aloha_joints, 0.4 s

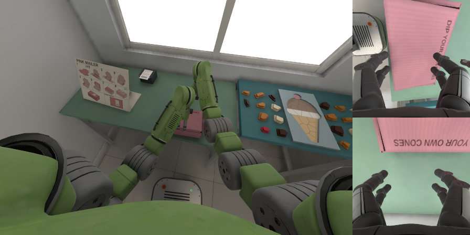R joints -14 38 17 53 131 131 58, 651 -65 923, 8 -1 -100, 4 100 0, 99, tips 18 -58 147, 18 57 146, -18 57 147, -18 -57 147. L joints -27 -16 73 54 129 131 -25, 489 8 925, 14 -1 -99, 99 -4 15, 95, tips 18 54 147, 18 -56 147, -18 -58 147, -18 56 148. Torso joints 728. Base. Head 6 58. Camera 105 7 1560, 53 6 -85, 11 -99 0
[-0.469, -0.271, 1.281, 0.949, 2.246, 2.295, -0.431, 0.75, 0.018, 0.054, 0.147, 0.018, -0.056, 0.147, -0.018, -0.058, 0.147, -0.018, 0.056, 0.148, -0.239, 0.667, 0.294, 0.926, 2.290, 2.280, 1.020, 0.79, 0.018, -0.058, 0.147, 0.018, 0.057, 0.146, -0.018, 0.057, 0.147, -0.018, -0.057, 0.147, 0.728, 0.000, 0.000, 0.000, 0.106, 1.011]

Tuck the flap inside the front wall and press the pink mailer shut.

[-0.470, -0.268, 1.296, 0.939, 2.230, 2.316, -0.446, 0.78, 0.018, 0.058, 0.146, 0.018, -0.058, 0.146, -0.018, -0.058, 0.146, -0.018, 0.057, 0.146, -0.240, 0.673, 0.303, 0.918, 2.274, 2.303, 1.005, 0.78, 0.018, -0.058, 0.147, 0.018, 0.057, 0.146, -0.018, 0.057, 0.147, -0.018, -0.057, 0.147, 0.728, 0.000, 0.000, 0.000, 0.106, 1.011]
